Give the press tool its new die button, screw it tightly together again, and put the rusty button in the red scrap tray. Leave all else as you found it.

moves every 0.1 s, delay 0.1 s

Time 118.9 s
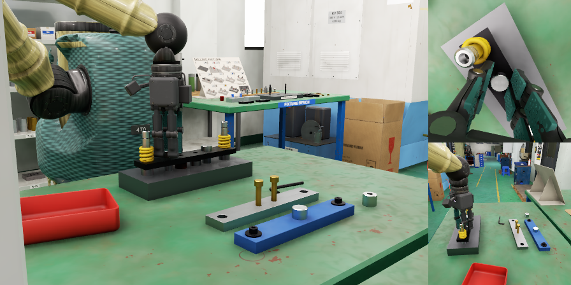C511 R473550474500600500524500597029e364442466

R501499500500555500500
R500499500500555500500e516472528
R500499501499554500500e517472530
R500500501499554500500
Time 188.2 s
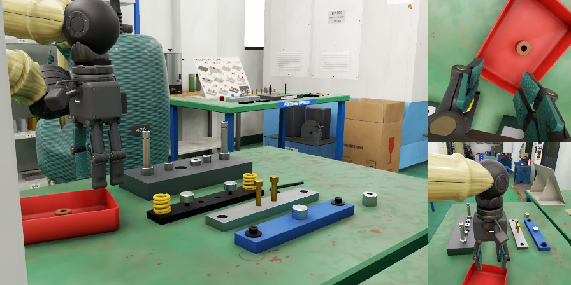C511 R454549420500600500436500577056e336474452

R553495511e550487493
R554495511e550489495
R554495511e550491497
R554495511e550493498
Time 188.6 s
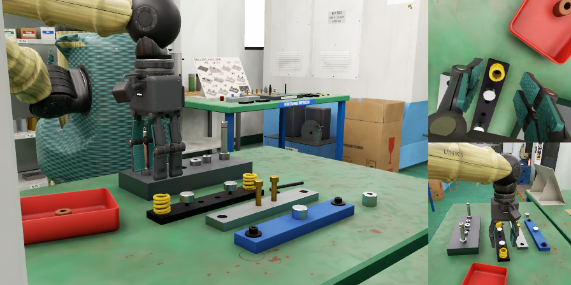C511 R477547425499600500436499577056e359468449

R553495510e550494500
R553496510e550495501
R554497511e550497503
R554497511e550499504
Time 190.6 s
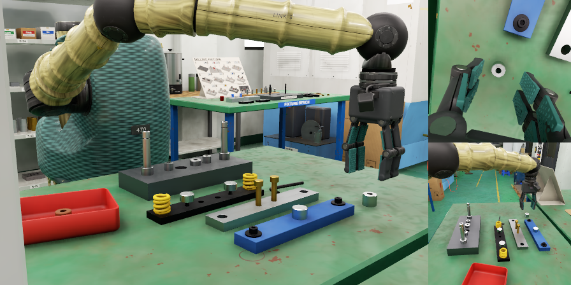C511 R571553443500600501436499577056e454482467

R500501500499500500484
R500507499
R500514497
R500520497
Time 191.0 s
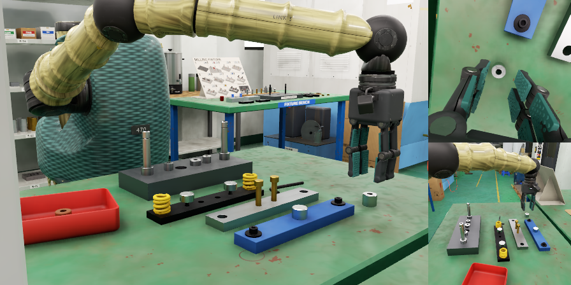C511 R571555443500600500436500577040e453482467

R500521499
R500518501
R500513500e500509496
R500507500
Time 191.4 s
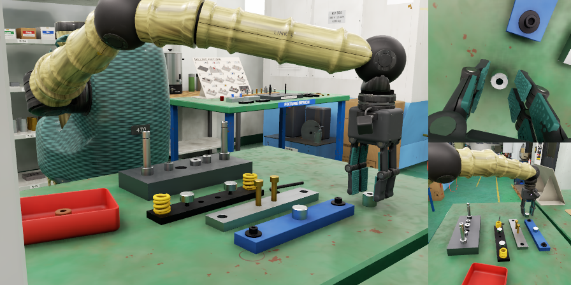C511 R571563442500600500436500577040e454485466

hold
hold
R500499501500501500460
hold
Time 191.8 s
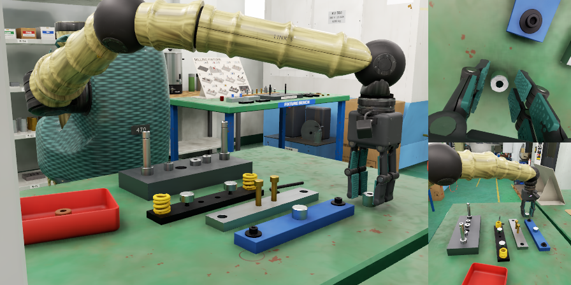C511 R571564442500600500436500577040e454487465

hold
hold
hold
hold
R500490500
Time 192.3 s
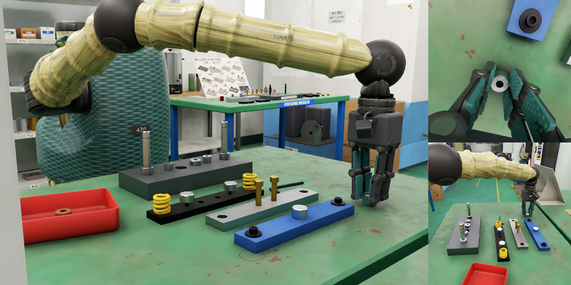C511 R571564442500600500437500578022e454487465

R499479500
R497468502
R491464504
R476472510e473475493
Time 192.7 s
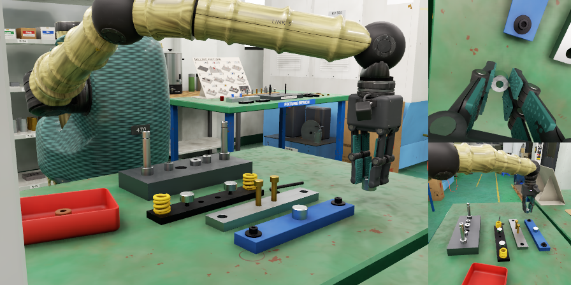C511 R570555443500600500437500577022e453483466

R461483515e458473485
R452491518e452473484
R451494519e452476486
R452496520e453480488
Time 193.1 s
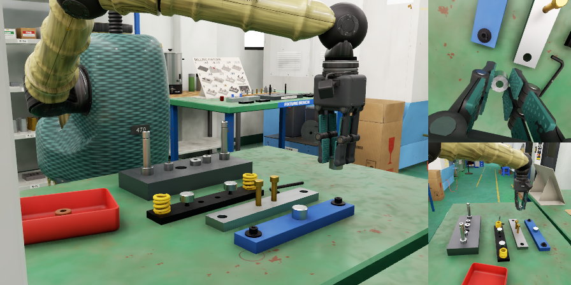C511 R553548449501600499437501577022e437471462

R451495520e454481490
R451495519e454482492
R451495519e455484494
R451496520e456486496
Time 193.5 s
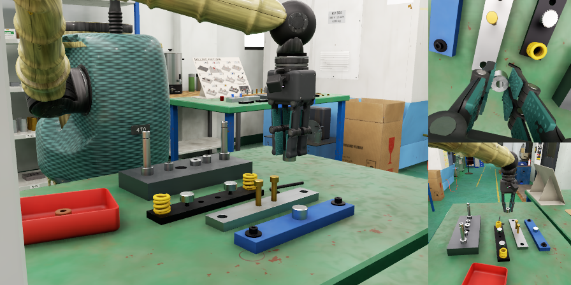C511 R532546458501600499437501577022e417462458

R451497520e456487497
R451497520e456489498
R451497520e456490499
R451497520e456492500
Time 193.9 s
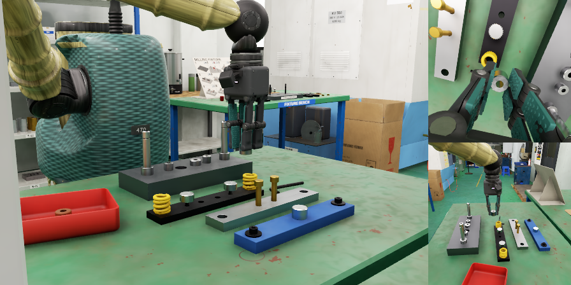C511 R511545466501600499437501577022e397456456

R451497520e456494501
R451498519e455496501
R453500519e457497502
R460509516e466502500
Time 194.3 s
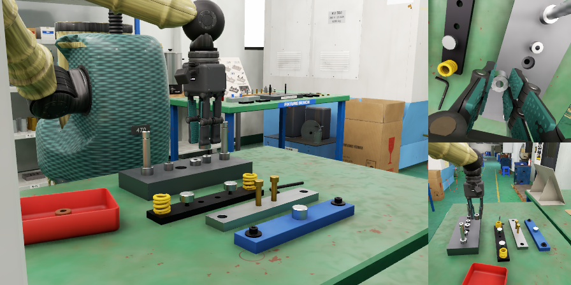C511 R490543474501600499437501577022e378453457

R470519512
R484523506
R495519503
R499511501
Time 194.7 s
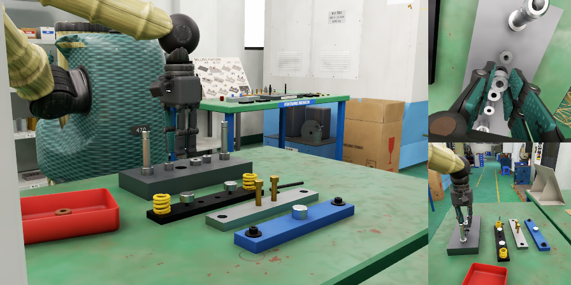C511 R479551478500600499437500577022e367454456

hold
hold
hold
R501500500
R501502500
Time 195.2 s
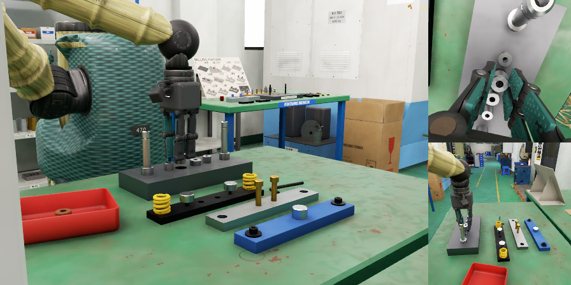C511 R479553478500600500437500577022e368455456

R501504500
R501505500
R500505500
R500505501
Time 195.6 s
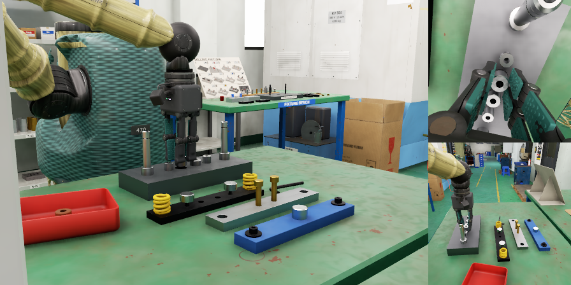C511 R480554478500600500437500577022e369455455

R500506501
R500506500
R500505500
R500504500
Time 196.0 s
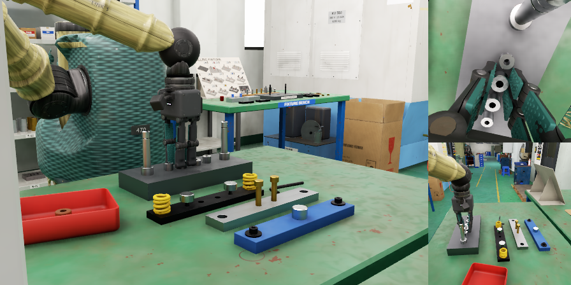C511 R479557478500600500437500577022e370456455

Re499505497
hold
hold
hold
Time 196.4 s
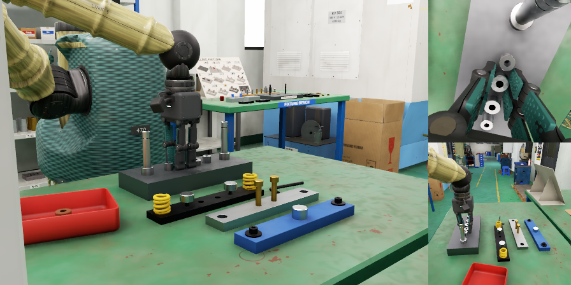C511 R479558478500600500437500577022e370457454

R500501500500499500513
hold
hold
hold
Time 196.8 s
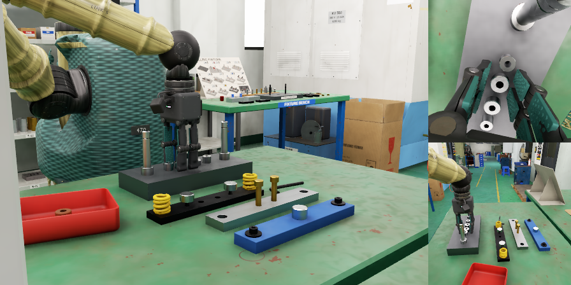C511 R479558478500600500436500577035e370458454

R500497501
R500488501
R502479497500500500528
R506473487
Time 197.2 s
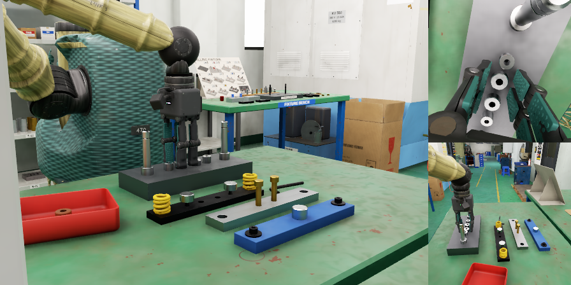C511 R479555478500600500436500577036e369457455

R512475476
R517487464e506505495
R520499456e512512491
R521506452e516513490
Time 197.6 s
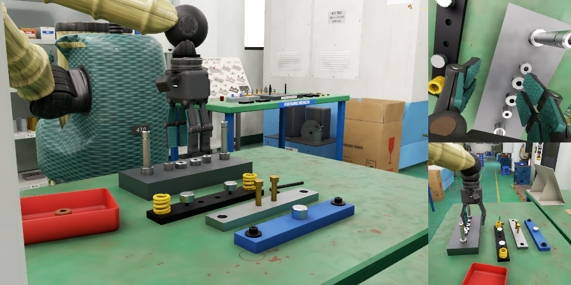C511 R485547466500600500436500577064e369456455

R520509454e517513491
R518512459e517513491
R515514465e516513492
R512512474e512510494
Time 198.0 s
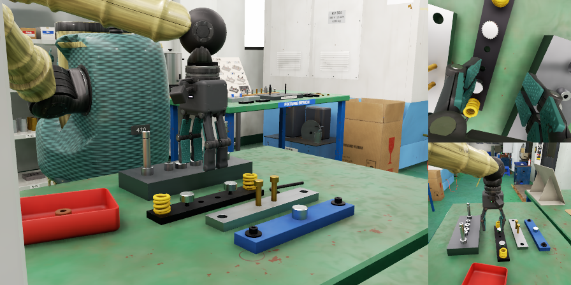C511 R493551447500600501436499577064e376462451

R508508484
R503503493
hold
hold
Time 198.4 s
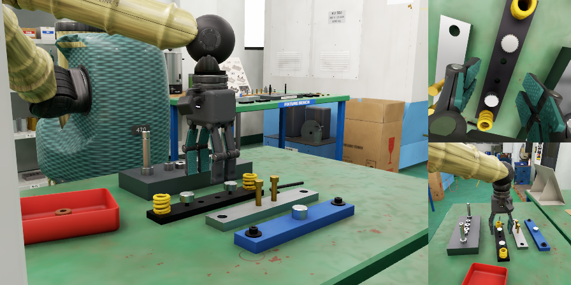C511 R496554441500600500436500577064e380465449

hold
R500508501
R500517501
R500523500
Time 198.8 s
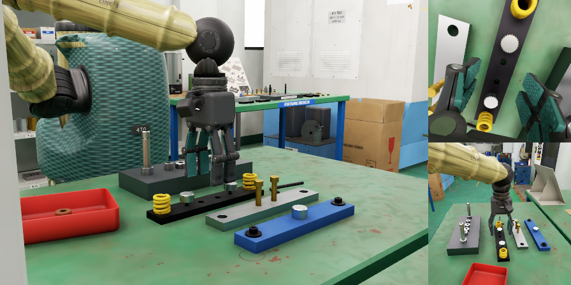C511 R496556441500600500436500577064e380465449

R500524500e503510495
R500520501e502510495
R500514500
R500507500
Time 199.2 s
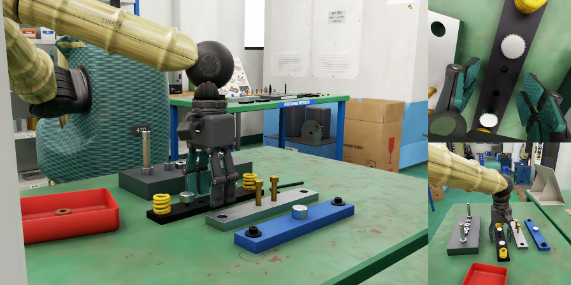C511 R496565441500600500436500577064e382469447

R500502501
hold
R500499501500500500460
R500500500500500500460
R500500500500500500460
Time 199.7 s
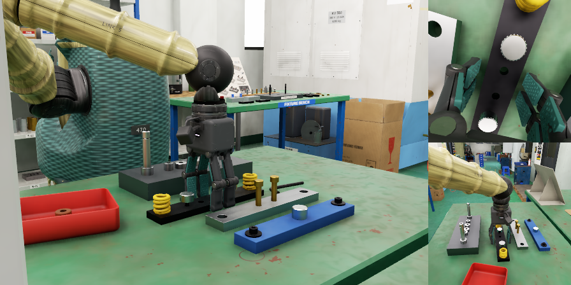C511 R496566441500600500436500577061e382469447

R500500500500500500460
R501500500500500500490
R501500500500500500490
R500500500500500500490
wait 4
R501493500
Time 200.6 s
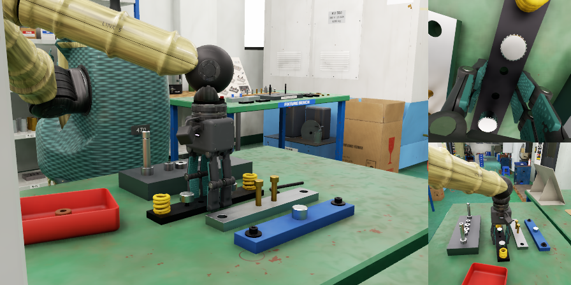C511 R496566441500600500436500577046e382469447

R501485500
R501474501
R500466502e493488506
R500459504e492488506
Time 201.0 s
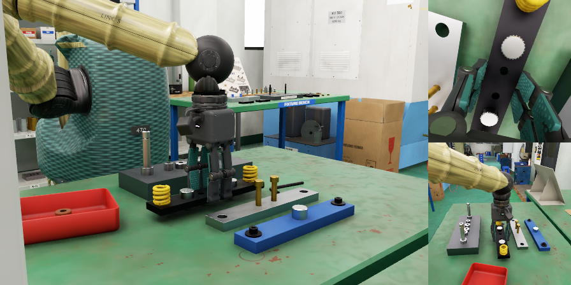C511 R496561441500600500436500577046e381467448

R498460507
R496463515
R493465525
R491467532
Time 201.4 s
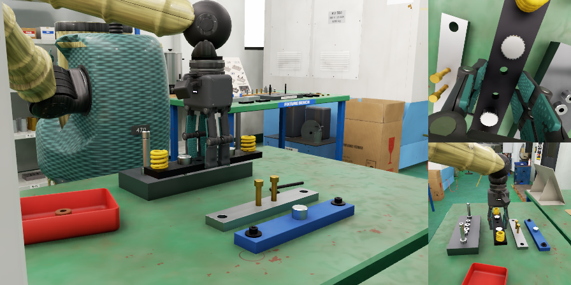C511 R494546446500600500436500577046e378462451

R490470536e487485510
R489472537500500500500
R489473538
R489477540
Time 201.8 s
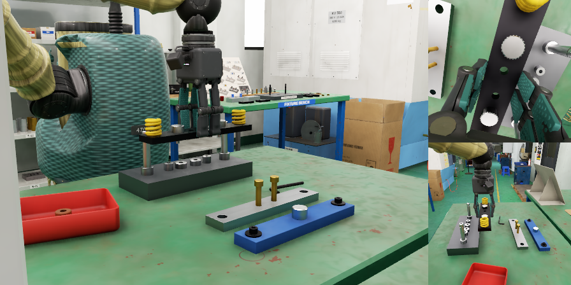C511 R490535461500600499436501577046e372455456

R489483540e492488510
R490491536
R491498530
R493500522
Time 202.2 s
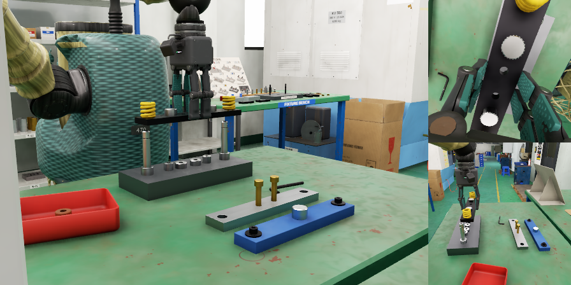C511 R485530476500600499436501577046e368449460

R496501515
R498500508
hold
hold
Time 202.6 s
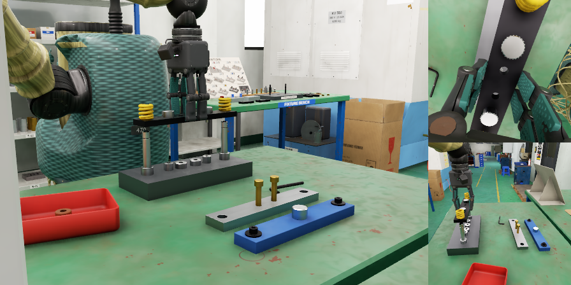C511 R483532482500600500436500577046e368447462

hold
R499498501
R499500501
R499502500
R500502500e501504497
